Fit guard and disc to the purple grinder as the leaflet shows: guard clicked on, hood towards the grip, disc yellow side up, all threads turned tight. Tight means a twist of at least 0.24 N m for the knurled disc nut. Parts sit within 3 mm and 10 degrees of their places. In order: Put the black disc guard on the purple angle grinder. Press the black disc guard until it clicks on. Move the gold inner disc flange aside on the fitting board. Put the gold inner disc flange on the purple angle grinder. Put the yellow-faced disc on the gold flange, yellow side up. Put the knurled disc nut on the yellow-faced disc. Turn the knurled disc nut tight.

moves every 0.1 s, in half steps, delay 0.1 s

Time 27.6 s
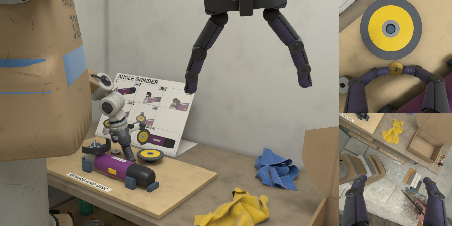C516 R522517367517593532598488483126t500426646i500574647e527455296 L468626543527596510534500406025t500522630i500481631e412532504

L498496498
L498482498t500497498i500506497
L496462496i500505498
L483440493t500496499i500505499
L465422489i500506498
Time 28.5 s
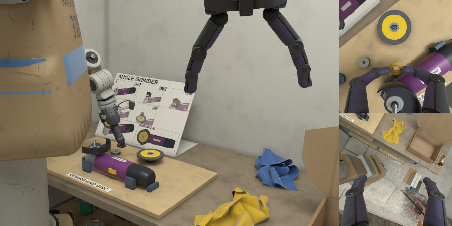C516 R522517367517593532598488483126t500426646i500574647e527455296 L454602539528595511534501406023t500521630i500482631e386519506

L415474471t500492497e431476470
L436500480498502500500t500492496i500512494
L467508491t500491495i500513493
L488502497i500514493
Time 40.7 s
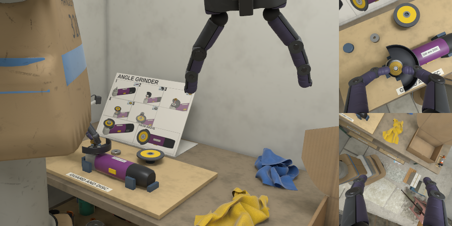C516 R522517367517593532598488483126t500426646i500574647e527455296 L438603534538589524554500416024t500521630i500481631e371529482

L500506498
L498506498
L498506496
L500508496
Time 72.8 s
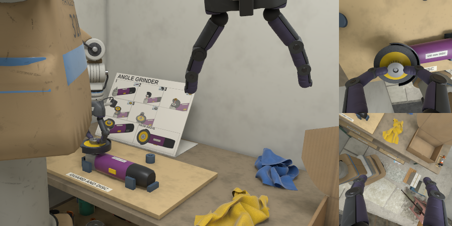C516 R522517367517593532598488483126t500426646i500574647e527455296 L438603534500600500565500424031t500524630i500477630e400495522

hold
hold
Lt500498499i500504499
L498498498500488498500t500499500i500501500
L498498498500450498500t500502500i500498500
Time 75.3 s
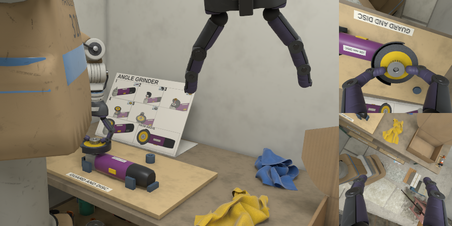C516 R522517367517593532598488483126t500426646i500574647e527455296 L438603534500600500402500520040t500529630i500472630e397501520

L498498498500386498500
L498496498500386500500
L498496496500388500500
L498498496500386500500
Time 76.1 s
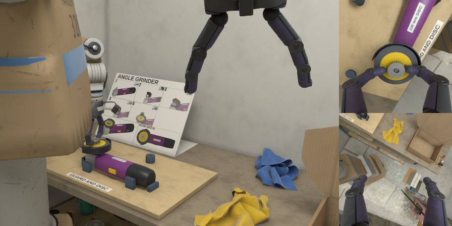C516 R522517367517593532598488483126t500426646i500574647e527455296 L438603535501600500501500400040t500529630i500472630e394509515

L498496498500474500500
hold
hold
L500498496502504500500t500494500i500505500
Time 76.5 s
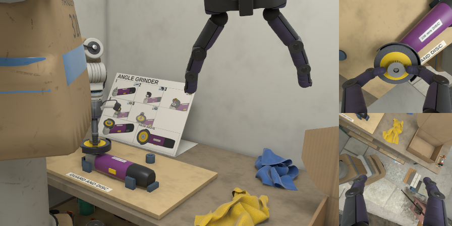C516 R522517367517593532598488483126t500426646i500574647e527455296 L438603534500600500522499402040t500529630i500472630e394510515

L500498496502508500500
L500496496500514502500t500499500i500501500
L500496498500526502500t500500499i500502499
L500496498500562500500t500497498i500506497
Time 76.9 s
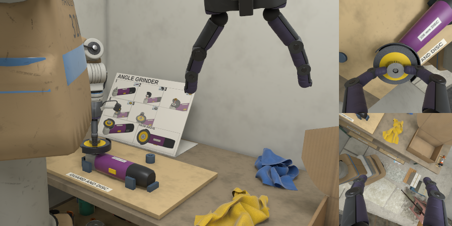C516 R522517367517593532598488483126t500426646i500574647e527455296 L438603534500600500514500401034t500526630i500475631e395510515

L500496498500598500500t500494497i500509496
L500496498500618500500t500495498
L500496498500622500500t500493498i500508497
L500494498500622500500i500508498
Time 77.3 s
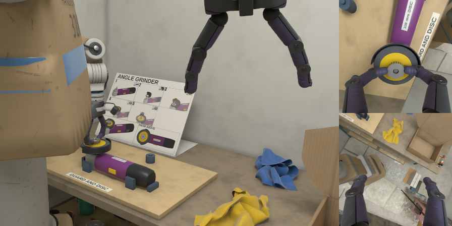C516 R522517367517593532598488483126t500426646i500574647e527455296 L438603534499600500446500416031t500525629i500478629e396505518

L500494498500622500500
L500496498500622500500
L500496498500620500500
L500496498500620500500t500494498i500506498
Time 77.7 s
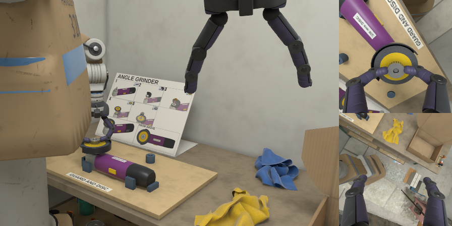C516 R522517367517593532598488483126t500426646i500574647e527455296 L438603534499600501401500490030t500524630i500478630e397501519

L500496498500620500500t500495498
L500496498500620500500i500505498
L500496498498620500500i500504498
L502496498498622500500t500496499i500504499
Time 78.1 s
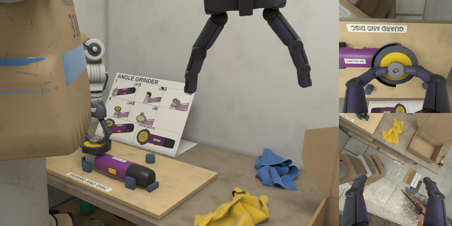C516 R522517367517593532598488483126t500426646i500574647e527455296 L438603534500600501429499571030t500525630i500478630e398499520

L502496498500620500500
L502496498500622500500t500495498
L500496498500620500500i500505498
L500496498500620500500
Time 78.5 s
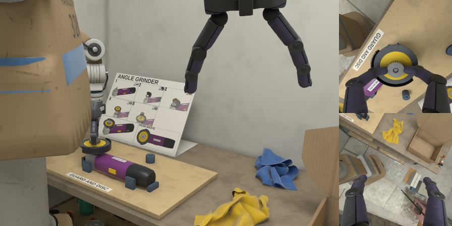C516 R522517367517593532598488483126t500426646i500574647e527455296 L438603534500600500499500600031t500524630i500477630e399498521

L500496496500620500500
L500496496500622500500
L500496498500624500500
L500496498500620500500
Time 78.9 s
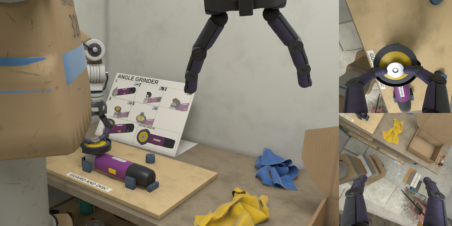C516 R522517367517593532598488483126t500426646i500574647e527455296 L438603534500600500577500564031t500524630i500477630e400497521

L500496498502622500500
L498496498500624500500i500507497
L498496498500622500500i500508497
L500496498500622500500
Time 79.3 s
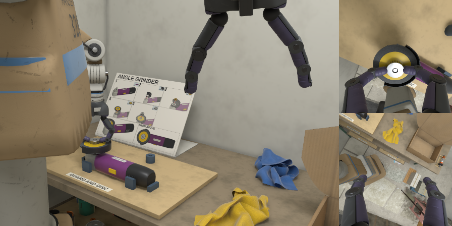C516 R522517367517593532598488483126t500426646i500574647e527455296 L438603534500600500598500481031t500523630i500476630e400496522

L500494498500612500500t500495498i500508497
L500496498500572500500
L500496498500528500500
hold
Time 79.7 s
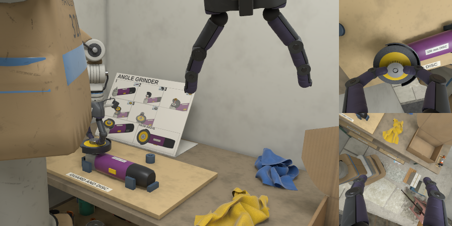C516 R522517367517593532598488483126t500426646i500574647e527455296 L438603534500600500559501419030t500523630i500477630e401495522

hold
L500496498500496500500t500497499i500506499
L498496498500486498500t500499500i500502500
L498494498500450498500t500501500i500499500
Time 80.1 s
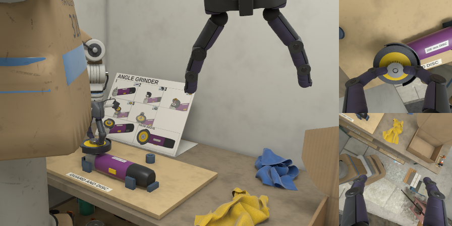C516 R522517367517593532598488483126t500426646i500574647e527455296 L438603534500600500559500419031t500524630i500476630e400495522

L498496498500410500500t500503500i500497500
L498496498500390500500t500504500i500496500
L498498496500386500500
L498496496500386500500
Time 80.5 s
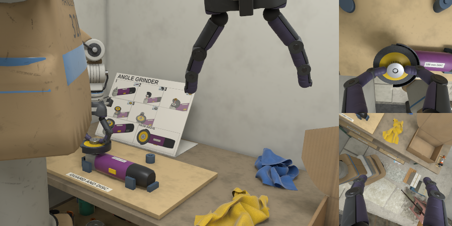C516 R522517367517593532598488483126t500426646i500574647e527455296 L438603534500600500592500461037t500527630i500474631e400495522

L498496496500386500500
L498496498500386500500
L498498496500386500500
L500498496500386500500
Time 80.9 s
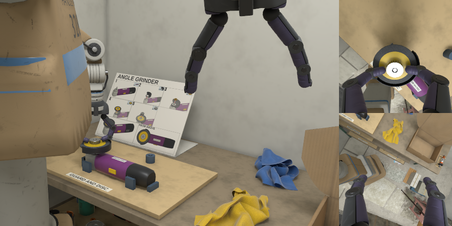C516 R522517367517593532598488483126t500426646i500574647e527455296 L438603534500600500586500552040t500528630i500472631e400496522

L500496496500386500500
L498496498500386500500
L498496498500386500500
L498496498500384500500
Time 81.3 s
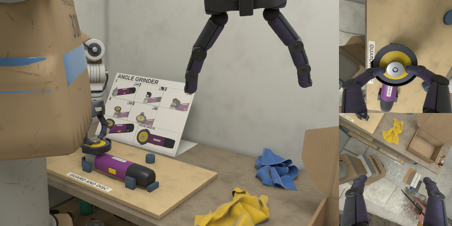C516 R522517367517593532598488483126t500426646i500574647e527455296 L438603534500600500529500596040t500528630i500472631e399497521

L500496498500384500500
L500498498500386500500
L500498498500386500500e495516494
L498496498500384500500
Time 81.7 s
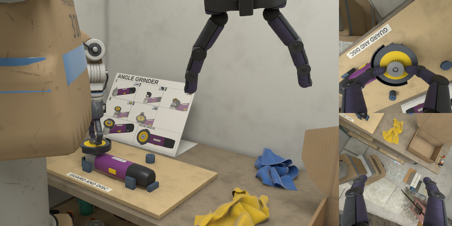C516 R522517367517593532598488483126t500426646i500574647e527455296 L438603534500600500449500586040t500528630i500472631e399498521

L498496498500384500500
L500496498500388500500
L498496496500386500500
L498496498502388500500
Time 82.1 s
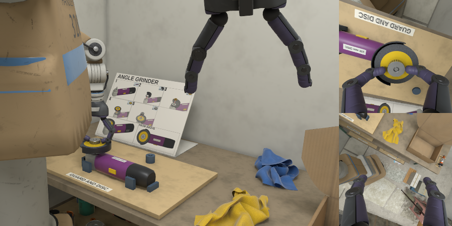C516 R522517367517593532598488483126t500426646i500574647e527455296 L438603534500600500402500517040t500528630i500472631e398500520

L498498498500384500500
L498496498500384498500
L498496498500388500500
L498496496500386500500
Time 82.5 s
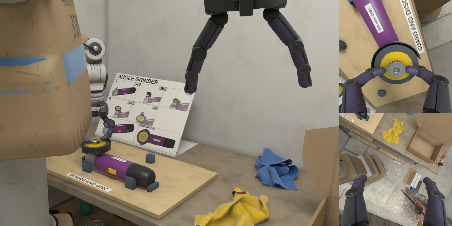C516 R522517367517593532598488483126t500426646i500574647e527455296 L438603535500600500421500439040t500528630i500472631e396503519

L498496496502388500500e493528487
L498498496500388500500
L498498498500394500500
L498496498500432500500
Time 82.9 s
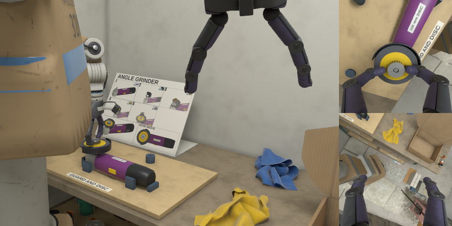C516 R522517367517593532598488483126t500426646i500574647e527455296 L438603534500600500503500400040t500528630i500472631e394509515

hold
hold
hold
L500496496502504500500t500495500i500505500
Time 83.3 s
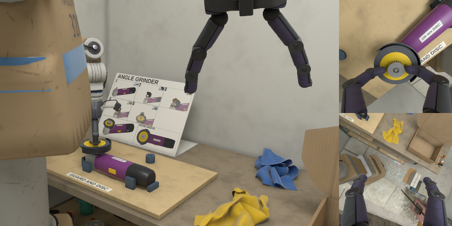C516 R522517367517593532598488483126t500426646i500574647e527455296 L438603534500600500523500403040t500528630i500472631e394510515

L500496496502506500500
L498498496502512500500t500497499i500501499
L498498498500524502500t500497498i500503498
L500496498500558502500t500495498i500507497
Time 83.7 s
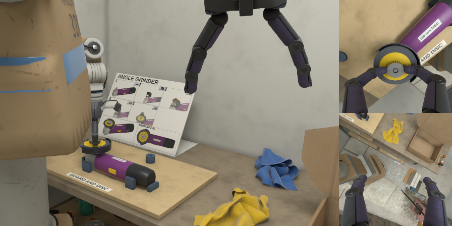C516 R522517367517593532598488483126t500426646i500574647e527455296 L438603534500600501518501402033t500525630i500475631e394510515

L500496498500592500500t500494498i500509497
L500496498500610500500i500508497
L500496498500612500500t500493497i500508497
L500496498500612500500
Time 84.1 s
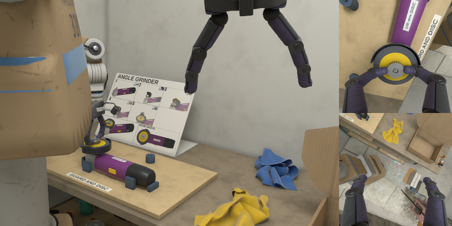C516 R522517367517593532598488483126t500426646i500574647e527455296 L438603534499600501460500408030t500524630i500477630e395506517

L500496498500614500500
L500496498500614500500
L500496498500612500500
L500496498500610500500
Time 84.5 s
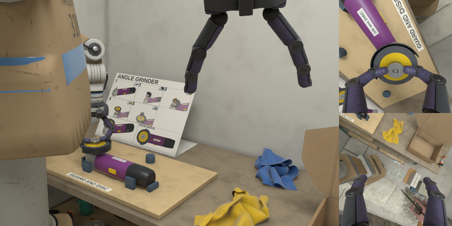C516 R522517367517593532598488483126t500426646i500574647e527455296 L438603534500600501403500477030t500523630i500477630e397502519

L500496498500614500500
L502496498500614500500
L502496498500612502500
L502496498500614502500t500494498i500507498
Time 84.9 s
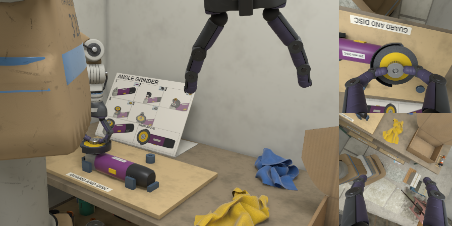C516 R522517367517593532598488483126t500426646i500574647e527455296 L438603534500600501417499556030t500523630i500477630e398499520

L502496498500614500500
L502496498498612500500
L500496496500612500500
L502496496500614500500
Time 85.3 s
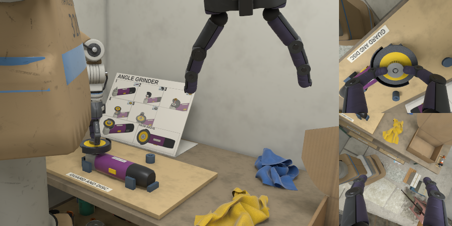C516 R522517367517593532598488483126t500426646i500574647e527455296 L438603534500600500485500599030t500523630i500477630e399497521

L502496496500612500500i500507498
L502496496500614500500t500495498i500506498
L500496496500612500500
L500496496500612500500
